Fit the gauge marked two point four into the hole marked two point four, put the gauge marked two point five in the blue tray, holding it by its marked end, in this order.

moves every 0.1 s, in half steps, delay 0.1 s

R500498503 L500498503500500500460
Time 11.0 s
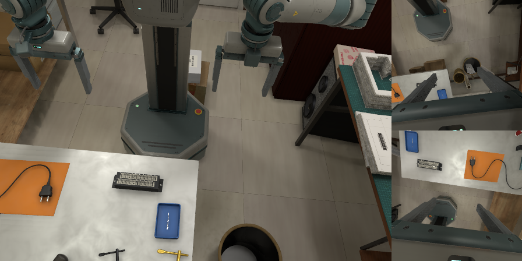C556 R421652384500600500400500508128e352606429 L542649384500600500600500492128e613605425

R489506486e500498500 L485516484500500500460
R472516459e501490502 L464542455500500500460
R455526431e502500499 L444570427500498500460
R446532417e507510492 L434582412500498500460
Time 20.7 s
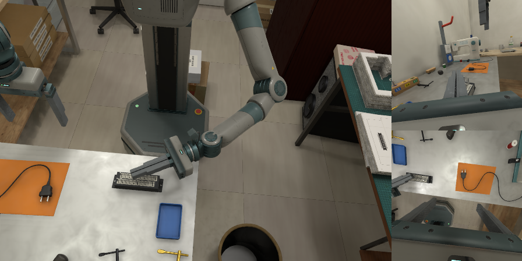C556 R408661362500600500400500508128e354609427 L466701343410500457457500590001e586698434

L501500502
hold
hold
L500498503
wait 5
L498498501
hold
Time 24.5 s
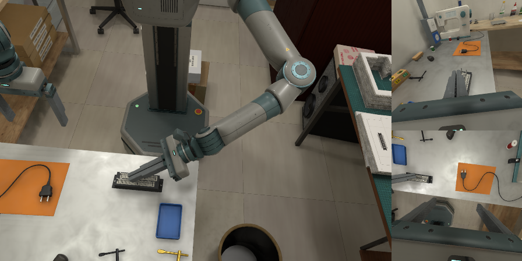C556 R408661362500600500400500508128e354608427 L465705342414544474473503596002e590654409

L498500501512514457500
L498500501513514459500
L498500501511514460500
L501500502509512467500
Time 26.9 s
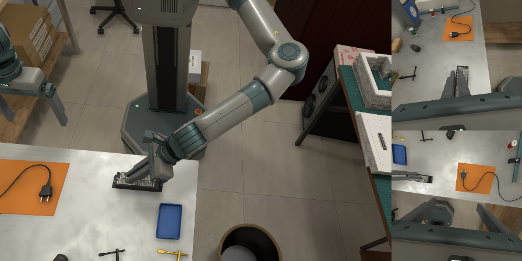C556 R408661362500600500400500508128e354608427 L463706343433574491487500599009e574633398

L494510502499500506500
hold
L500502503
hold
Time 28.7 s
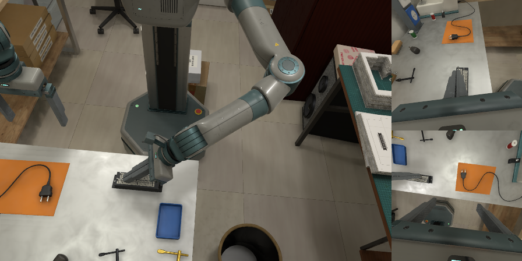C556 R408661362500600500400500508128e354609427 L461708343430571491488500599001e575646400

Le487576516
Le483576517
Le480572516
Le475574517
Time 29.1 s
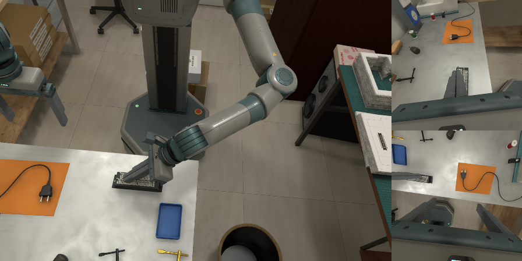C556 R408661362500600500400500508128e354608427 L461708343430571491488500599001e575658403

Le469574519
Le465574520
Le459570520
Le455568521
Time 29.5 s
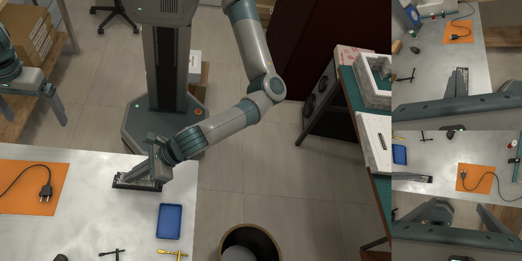C556 R408661362500600500400500508128e354609427 L461708343430571491488500599001e569673407

Le451566522
Le446564523
Le442560521
Le439554521
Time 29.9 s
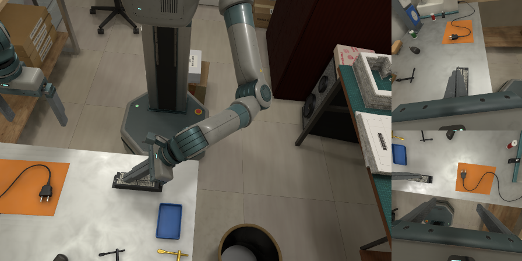C556 R408661362500600500400500508128e354609427 L461708343430571491488500599001e564682410

L501490502e447538514
L501480502e461520506
L501470502e476502496
L500464503
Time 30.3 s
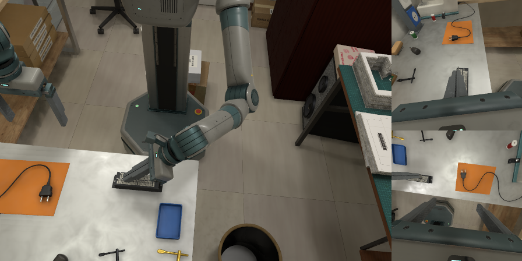C556 R408661362500600500400500508128e354609427 L462706343430571491488500599001e556690413

L500450503
L503436503
L507436497502494496500
L517446489505486493500
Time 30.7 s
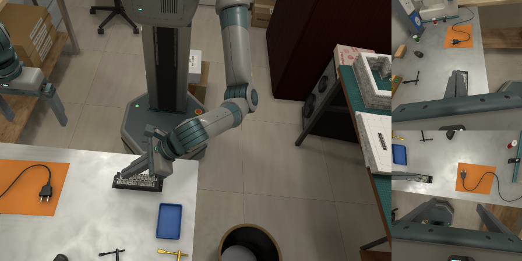C556 R408661362500600500400500508128e354609427 L461698343430571491487500599001e554687412

L528468480508474488500
L537484473512466486500
L543496468513462482500
L545500466513460482500
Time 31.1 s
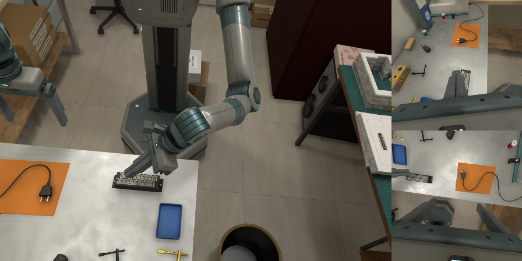C556 R408661362500600500400500508128e354609427 L466693339437576485473496596001e555682409

L546502465513460482500
L546504465513458482500
L547504462513458482500e473480486
L546504465513458482500e437498492
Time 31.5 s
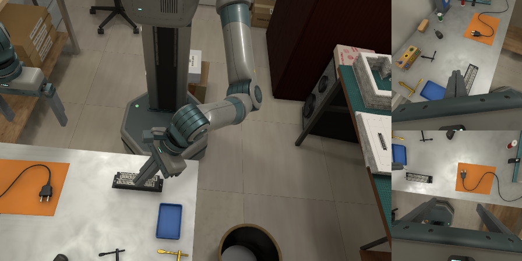C556 R408661362500600500400500508128e354609427 L474694333450584478450493586001e555678406

L548504464515460480500e408510497
L549506465515460480500e395510500
L550514467515458480500e399502499
L552524469515458480500e410496500
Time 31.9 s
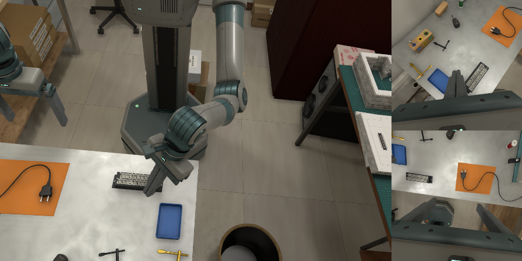C556 R408661362500600500400500508128e354609427 L481695326465590476430492571001e543679405

L553534467514458479500e419490498
L553544467514458479500e426484498
L555548466514458479500e428478497
L553550467514460479500e431470497
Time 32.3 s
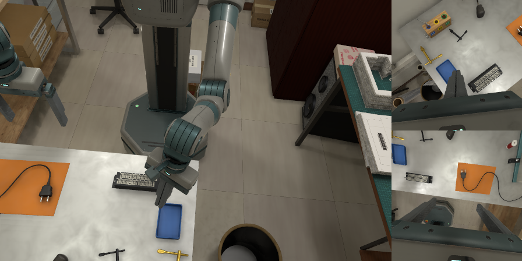C556 R408661362500600500400500508128e354609427 L490701320481596477414495552001e529678405

L541538477510470484500e448472496
Le469480497
hold
hold
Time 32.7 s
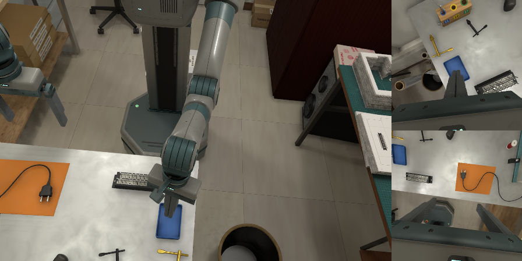C556 R408661362500600500400500508128e354609427 L496707316492598481407499537001e520674405

hold
L507512502499502498500e494502502
L510526500499506498500e491508508
L512536498e492510506
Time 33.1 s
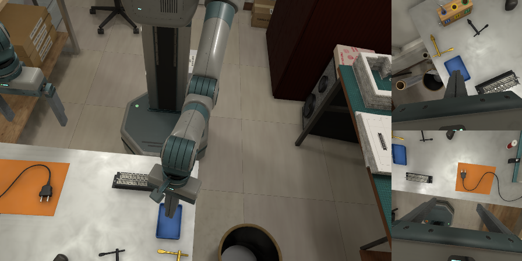C556 R408661362500600500400500508128e354609427 L496708316493598481407500537001e519674405

L506532495497506500500
L502526490
L497522487
L496526485500500500500
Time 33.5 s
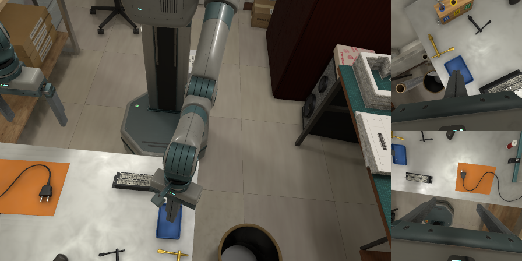C556 R408661362500600500400500508128e354609427 L497713314492598480408501540001e518677407

L494526487
L497526490500500500507
L497526493
L499524496
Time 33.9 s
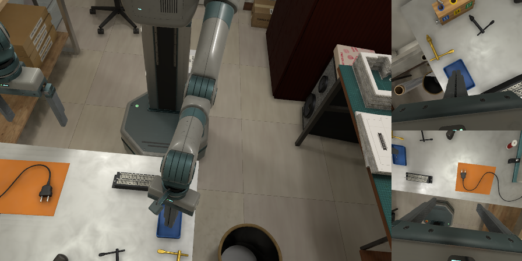C556 R408661362500600500400500508128e354609427 L496717312492598480408501540002e518674406

L500520497498500501507
L502512499
hold
L501500502500500500500
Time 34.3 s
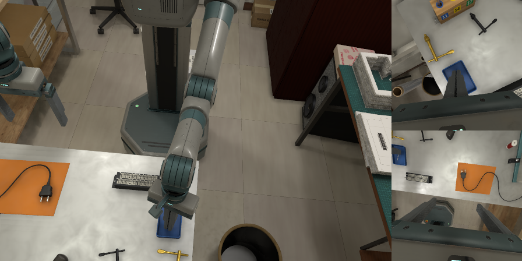C556 R408661362500600500400500508128e354609427 L496721311492598480408501540002e518675406

hold
hold
L503498503500500500510
L503498503500500500509
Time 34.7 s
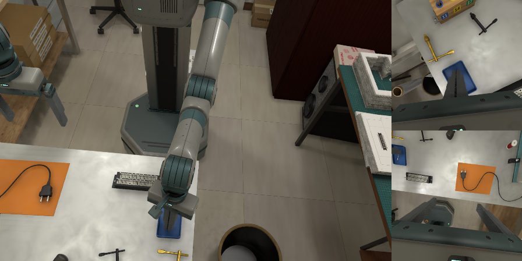C556 R408661362500600500400500508128e354609427 L495721311492598480408501540002e517675406

hold
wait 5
L505498503
hold
hold
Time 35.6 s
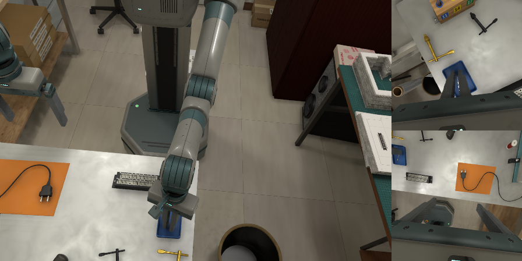C556 R408661362500600500400500508128e354609427 L496721311492598480408501540011e517674406

hold
hold
L503474503
L505448506
L513418510
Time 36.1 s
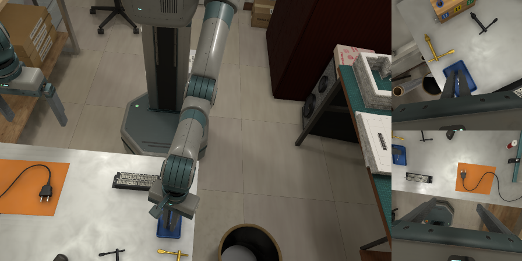C556 R408661362500600500400500508128e354609427 L496720311492598480408501540011e518675406

L521402516
L528390519
L529392520
L523422515
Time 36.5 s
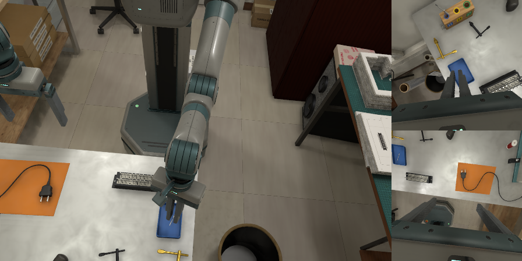C556 R408661362500600500400500508128e354609427 L499703313492598480408501540011e518672404

L513458510
hold
hold
hold
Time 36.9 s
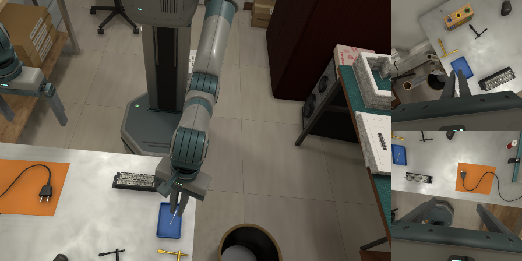C556 R408661362500600500400500508128e354609427 L501696314492598480408501540011e519668403

hold
hold
hold
hold
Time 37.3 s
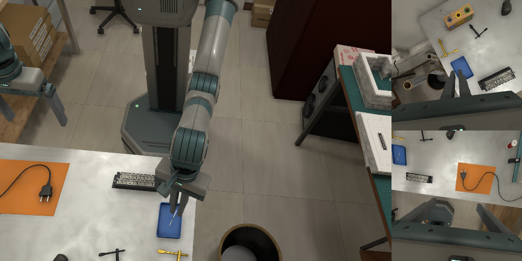C556 R408661362500600500400500508128e354609427 L501696314492598480408501540011e519668403

hold
hold
hold
hold
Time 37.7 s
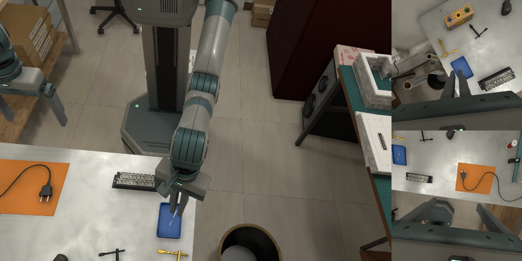C556 R408661362500600500400500508128e354609427 L501696314492598480408501540011e519668403

done
